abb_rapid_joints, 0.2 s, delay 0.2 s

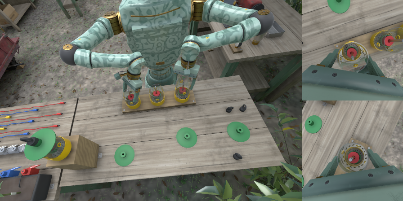R joints 110 36 -107 128 115 -122 7, 433 -201 941, 28 -37 -88, -80 -60 0, 87. L joints 110 38 -98 126 109 -90 -95, 432 100 969, 22 -13 -97, -51 -86 0, 83. Torso joints 279. Base. Camera 870 -33 1581, -51 -7 -86, 8 99 -12
T_ROB_R: MoveAbsJ [109.7,36.1,-107.4,127.8,115.1,-122.4,6.6], vmax, fine, tool0;
T_ROB_R: g_MoveTo 87.5;
T_ROB_L: MoveAbsJ [109.6,38.2,-98.1,126.1,109.0,-90.3,-94.7], vmax, fine, tool0;
T_ROB_L: g_MoveTo 82.6;
Set_torso [279.4];
Set_base [0.0,0.0,0.0];

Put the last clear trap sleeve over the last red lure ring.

T_ROB_R: MoveAbsJ [110.2,36.1,-107.3,127.8,115.7,-122.5,6.5], vmax, fine, tool0;
T_ROB_R: g_MoveTo 104.4;
T_ROB_L: MoveAbsJ [109.5,38.1,-98.3,126.0,108.6,-90.3,-94.1], vmax, fine, tool0;
T_ROB_L: g_MoveTo 79.8;
Set_base [0.2,0.0,0.0];
